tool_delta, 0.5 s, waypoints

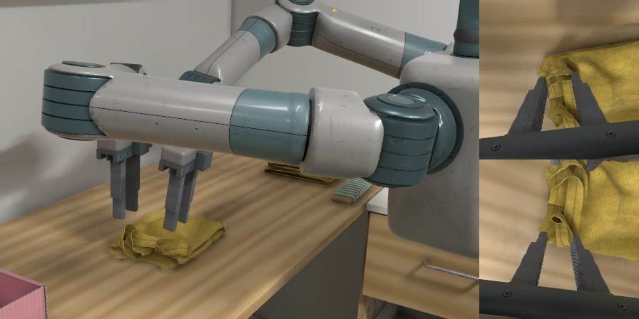R -106 479 1158, -15 99 7, 39 0 92, 36. L -213 479 1207, -2 100 1, 39 0 92, 36. Base. Camera 1372, 1 29 96, 100 -4 0

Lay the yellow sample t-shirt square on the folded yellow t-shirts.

R494657530519489503497 L512655530518495500497 B500500500
